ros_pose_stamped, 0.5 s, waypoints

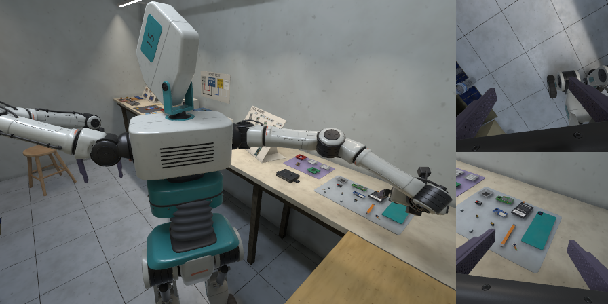R -294 -742 957, 52 -64 -56, -78 -63 0, 128. L 289 328 915, 0 0 -100, 0 -100 0, 128. Base. Camera -692 97 1446, 85 -31 -42, -33 -94 2
right_pose: {position: {x: -0.2941, y: -0.7425, z: 0.9567}, orientation: {x: 0.798, y: -0.381, z: 0.423, w: 0.201}}
right_gripper: {position: 0.1280}
left_pose: {position: {x: 0.2890, y: 0.3282, z: 0.9146}, orientation: {x: 1.000, y: 0.000, z: 0.000, w: 0.000}}
left_gripper: {position: 0.1280}
base: {forward: 0.0000, left: 0.0000, turn_left: 0.000}

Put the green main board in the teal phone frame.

right_pose: {position: {x: -0.1178, y: -0.8315, z: 0.9368}, orientation: {x: 0.772, y: -0.456, z: 0.380, w: 0.225}}
right_gripper: {position: 0.0900}
